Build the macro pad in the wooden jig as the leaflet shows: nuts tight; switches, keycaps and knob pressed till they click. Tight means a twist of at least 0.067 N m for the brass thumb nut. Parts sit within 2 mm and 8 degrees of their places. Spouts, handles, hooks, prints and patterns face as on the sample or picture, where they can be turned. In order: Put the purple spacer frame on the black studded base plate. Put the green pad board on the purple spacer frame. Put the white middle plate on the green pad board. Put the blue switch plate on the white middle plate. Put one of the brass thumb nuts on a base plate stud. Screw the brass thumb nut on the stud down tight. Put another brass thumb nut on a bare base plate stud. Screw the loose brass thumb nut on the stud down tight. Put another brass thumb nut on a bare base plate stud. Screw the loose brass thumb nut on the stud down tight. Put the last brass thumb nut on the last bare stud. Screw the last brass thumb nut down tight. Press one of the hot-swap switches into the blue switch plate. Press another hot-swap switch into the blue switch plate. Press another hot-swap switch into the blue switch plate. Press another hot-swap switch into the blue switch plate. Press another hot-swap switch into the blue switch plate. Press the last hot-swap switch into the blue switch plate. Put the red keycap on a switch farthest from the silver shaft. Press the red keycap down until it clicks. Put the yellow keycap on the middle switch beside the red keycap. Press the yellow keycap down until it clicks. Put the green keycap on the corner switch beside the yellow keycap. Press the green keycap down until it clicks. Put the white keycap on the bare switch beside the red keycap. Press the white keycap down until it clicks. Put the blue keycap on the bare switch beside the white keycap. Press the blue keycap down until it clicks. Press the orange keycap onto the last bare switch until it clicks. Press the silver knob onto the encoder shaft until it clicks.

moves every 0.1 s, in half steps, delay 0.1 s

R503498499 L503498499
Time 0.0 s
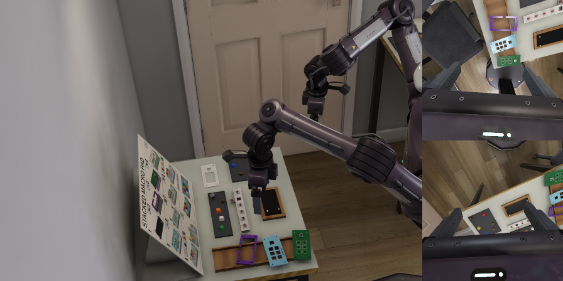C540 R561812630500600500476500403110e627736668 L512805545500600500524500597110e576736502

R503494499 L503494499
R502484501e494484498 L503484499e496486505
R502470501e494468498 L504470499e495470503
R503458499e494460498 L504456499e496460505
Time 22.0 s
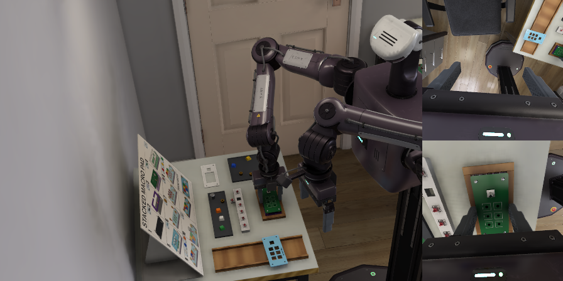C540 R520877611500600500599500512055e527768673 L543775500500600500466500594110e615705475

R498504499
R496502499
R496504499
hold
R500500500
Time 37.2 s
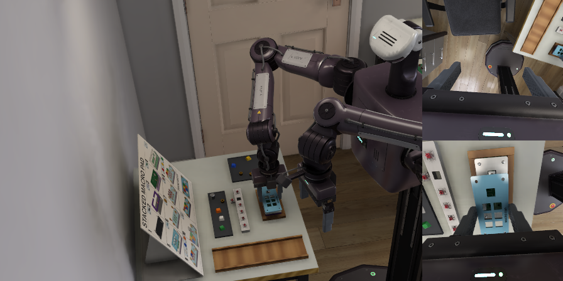C540 R520870607500600500599500513055e526767672 L543775500500600500466500594110e615705475

R501518509
R503510499
hold
hold
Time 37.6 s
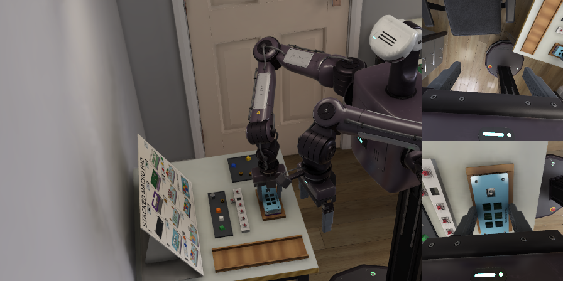C540 R520875611500600500599500513055e529768675 L543775500500600500466500594110e615705475

hold
hold
hold
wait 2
R503500499
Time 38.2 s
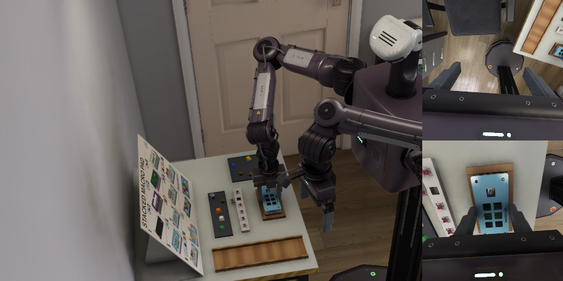C540 R520875611500600500599500513055e529768675 L543775500500600500466500594110e615705475

R503504499
R503512499
R503516499
R502512501
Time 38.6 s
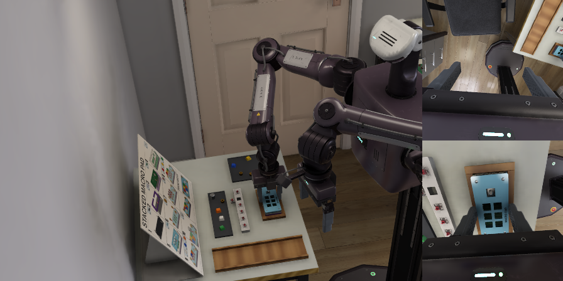C540 R520877611500600500599500513055e528769674 L543775500500600500466500594110e615705475

hold
hold
hold
R499504502
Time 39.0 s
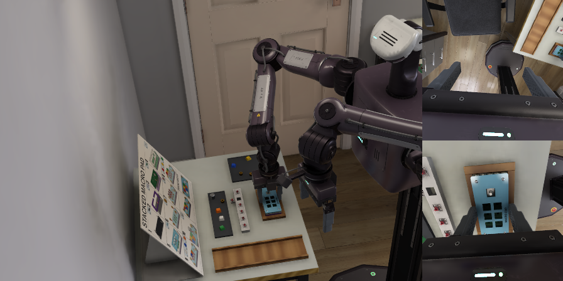C540 R520877611500600500599500513055e528769674 L543775500500600500466500594110e615705475

R499502504
R499504504
hold
hold
hold
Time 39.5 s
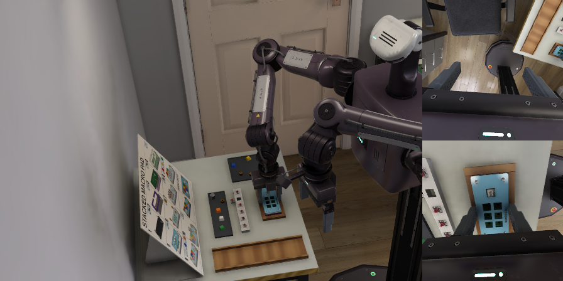C540 R520878611500600500599500513055e528770674 L543776500500600500466500594110e615705475

R503498499
R503498497500500500511
hold
hold
hold
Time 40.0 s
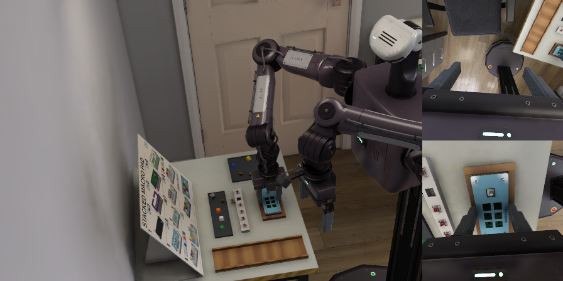C540 R520878611500600500599500513055e528770674 L543775500500600500466500594110e615705475

hold
hold
hold
hold
R502484501
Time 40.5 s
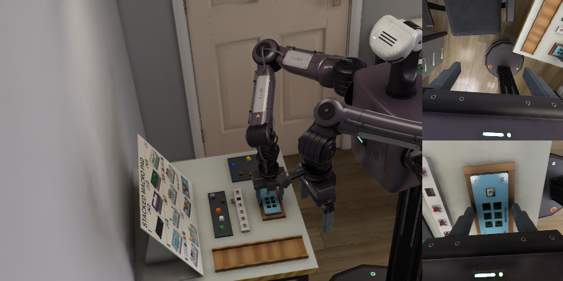C540 R520877611500600500599500513066e528770674 L543775500500600500466500594110e615705475

R497468501500498500460
R480454502500490500460
R460448506500478500460e501470504
R428462509500464500500
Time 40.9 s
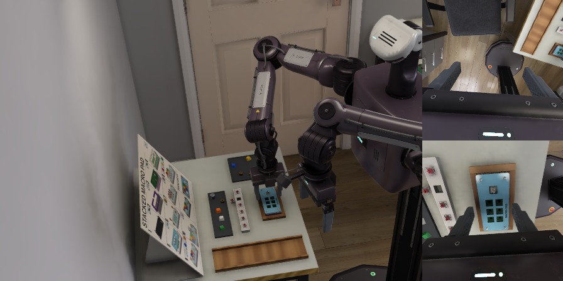C540 R518871611500600500599500516066e529767675 L543775500500600500466500594110e615705475

R402484513500454500500
R393496514500448500466
R393500512499446502500
R400512512499450502500
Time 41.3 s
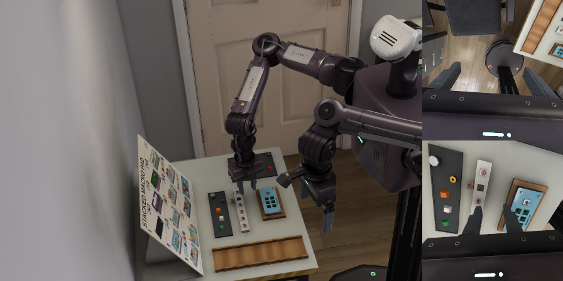C540 R498867614501600500588499547029e527763673 L543775500500600500466500594110e615705475

R414524513501458503500
R447536508501472503500e473506460
R478542503500486500500
R494534500
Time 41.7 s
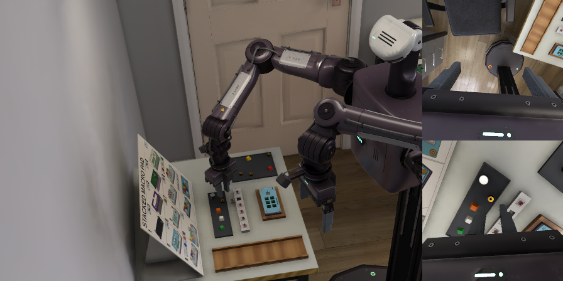C540 R479872616500600500569500572024e521764664 L543775500500600500466500594110e615705475

R502522501
hold
hold
R503498499
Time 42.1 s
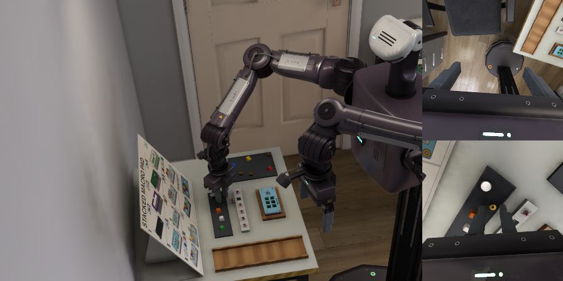C540 R478877616501600500568500574024e520766662 L543775500500600500466500594110e615705475

hold
hold
hold
R502502501
R502506501
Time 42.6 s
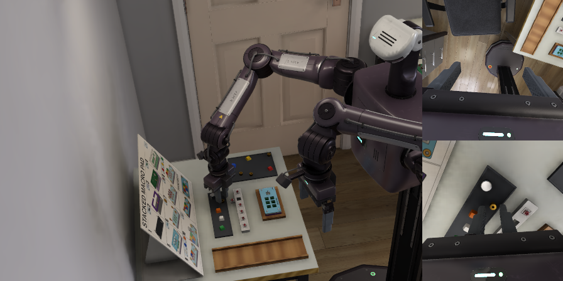C540 R478878616500600500568500573024e520766662 L543775500500600500466500594110e615705475

R502510501
R502512501
R502510501
R503506499
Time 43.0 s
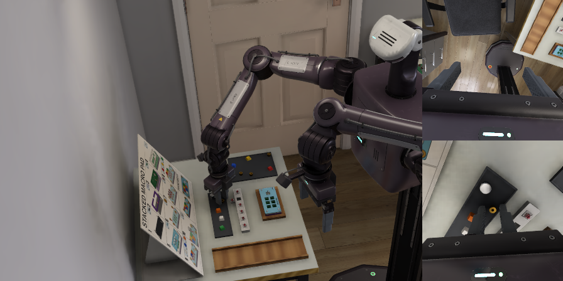C540 R478880616501600500568500573024e520767661 L543775500500600500466500594110e615705475

R503502499
hold
R502498501499500502484
hold
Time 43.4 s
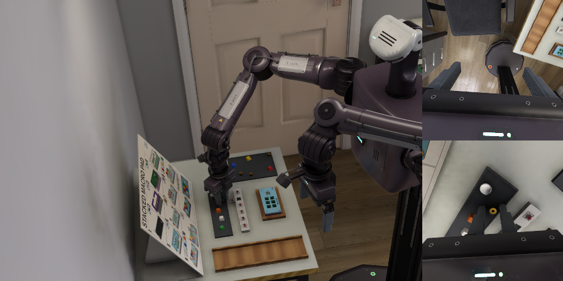C540 R478881616500600500568500573024e519768661 L543775500500600500466500594110e615705475

hold
hold
hold
hold
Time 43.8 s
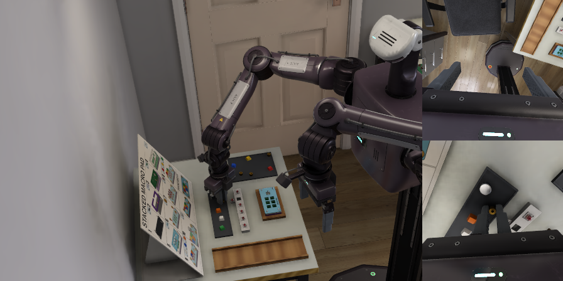C540 R478881616500600500568501573011e520768661 L543775500500600500466500594110e615705475

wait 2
R503482499
R504464499502496501500
R514446496502480501500
R526436491500460500500
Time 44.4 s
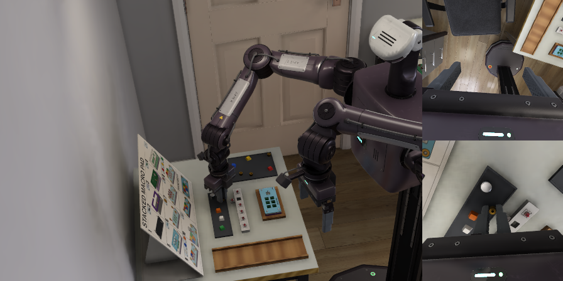C540 R478879616500600500568500574011e520766662 L543775500500600500466500594110e615705475

R538450487500438500500
R545474485501424498500e502476501
R547490484501418498500
R548496482500416500500e504500508
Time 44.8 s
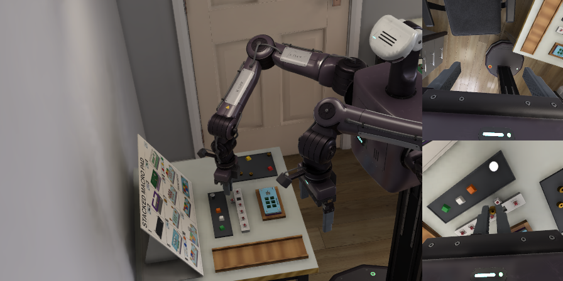C540 R486867613500600500529500596011e522760666 L543775500500600500466500594110e615705475

R550498482500418500500e503508505
R550498482500418500500e503514505
R548498482500416500500
R547500484500416500500
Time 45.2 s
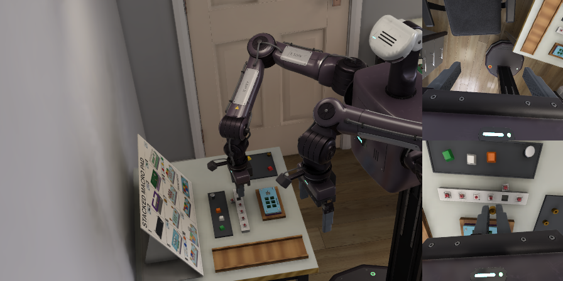C540 R496867609500600500465500594011e523761668 L543776500500600500466500594110e615705475

R548498482500416500500
R550498482500418500500
R550498482500418500500e497508497
R548500482500416500500
